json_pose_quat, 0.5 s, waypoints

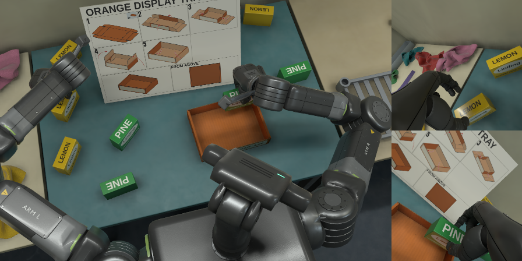R 446 -159 902, 1 -1 -100, 100 5 1, 17, tips 15 25 124, 15 68 125, 6 45 63, -10 43 56, -22 42 51. L 574 331 889, 0 0 -100, -52 -85 0, 50, tips 15 -15 124, 24 -79 125, 6 -80 125, -10 -40 66, -21 -39 60. Base. Camera -30 90 1939, 36 -9 -93, -24 -97 1
{"right": {"position": [0.446, -0.159, 0.902], "rotation": [0.005, 0.687, 0.726, 0.001], "gripper": 0.017, "thumb": [0.015, 0.025, 0.124], "index": [0.015, 0.068, 0.125], "middle": [0.006, 0.045, 0.063], "ring": [-0.010, 0.043, 0.056], "little": [-0.022, 0.042, 0.051]}, "left": {"position": [0.574, 0.331, 0.889], "rotation": [0.000, -0.962, 0.272, 0.001], "gripper": 0.050, "thumb": [0.015, -0.015, 0.124], "index": [0.024, -0.079, 0.125], "middle": [0.006, -0.080, 0.125], "ring": [-0.010, -0.040, 0.066], "little": [-0.021, -0.039, 0.060]}, "base": [0.000, 0.000, 0.000]}

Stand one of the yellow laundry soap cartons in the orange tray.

{"right": {"position": [0.448, -0.161, 0.863], "rotation": [-0.006, 0.684, 0.729, -0.001], "gripper": 0.002, "thumb": [0.016, 0.042, 0.120], "index": [0.017, 0.051, 0.121], "ring": [-0.011, 0.044, 0.055]}, "left": {"position": [0.574, 0.327, 0.853], "rotation": [0.000, -0.961, 0.276, 0.001], "gripper": 0.040, "thumb": [0.015, -0.021, 0.124], "index": [0.024, -0.074, 0.125], "middle": [0.006, -0.075, 0.125], "ring": [-0.010, -0.041, 0.066]}}
